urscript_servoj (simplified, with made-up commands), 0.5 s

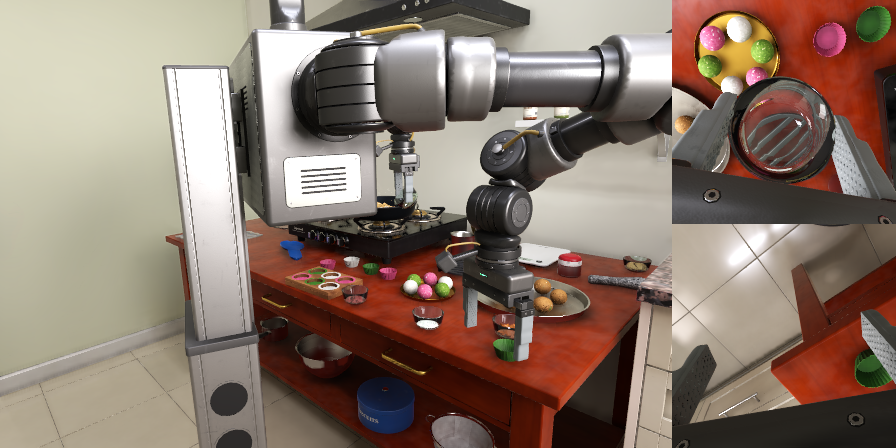R joints 91 33 -126 143 -66 -27 -165, 301 -250 116, 0 0 -100, 0 100 0, 110. L joints 114 44 -114 129 -73 8 164, 426 285 264, 2 -1 -100, 15 99 -1, 69. Torso joints 797. Base. Camera -141 -767 451, 32 92 -21, 94 -33 -4
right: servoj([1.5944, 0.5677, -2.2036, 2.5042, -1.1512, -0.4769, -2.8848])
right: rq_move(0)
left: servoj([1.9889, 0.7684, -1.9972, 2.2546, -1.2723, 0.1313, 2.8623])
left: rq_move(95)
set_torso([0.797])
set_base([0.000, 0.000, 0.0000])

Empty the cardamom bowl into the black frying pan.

right: servoj([1.5960, 0.5671, -2.2030, 2.5057, -1.1513, -0.4757, -2.8832])
left: servoj([1.8614, 0.3550, -2.0442, 2.1170, -1.2111, 0.3703, 2.9463])
left: rq_move(118)
set_base([0.000, 0.000, 0.0003])
